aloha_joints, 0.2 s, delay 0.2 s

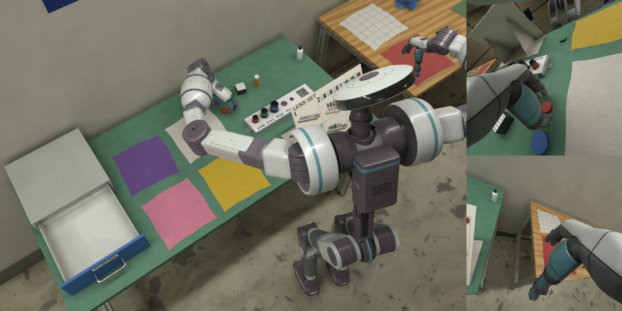R joints 70 107 -50 131 71 -53 47, 518 -502 282, 0 0 -100, 99 -15 0, 119, tips 21 -14 152, 30 130 154, 6 130 155. L joints 85 44 -66 64 106 -99 -112, 725 345 32, -2 -2 -100, 63 77 -3, 51, tips 22 -22 153, 30 -93 155, 6 -93 154. Torso joints 472. Base. Camera -620 606 1742, 52 -11 -85, -28 -96 -5
[1.478, 0.770, -1.150, 1.123, 1.851, -1.721, -1.949, 0.43, 0.022, -0.022, 0.153, 0.030, -0.093, 0.155, 0.006, -0.093, 0.154, 1.219, 1.866, -0.865, 2.284, 1.238, -0.919, 0.820, 1.00, 0.021, -0.014, 0.152, 0.030, 0.130, 0.154, 0.006, 0.130, 0.155, 0.472, 0.000, 0.000, 0.000]

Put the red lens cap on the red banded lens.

[1.474, 0.770, -1.148, 1.115, 1.850, -1.717, -1.951, 0.42, 0.022, -0.023, 0.153, 0.030, -0.093, 0.155, 0.006, -0.094, 0.154, 1.219, 1.866, -0.864, 2.284, 1.238, -0.919, 0.820, 1.00, 0.021, -0.014, 0.152, 0.030, 0.130, 0.154, 0.006, 0.130, 0.155, 0.472, 0.000, 0.000, 0.000]
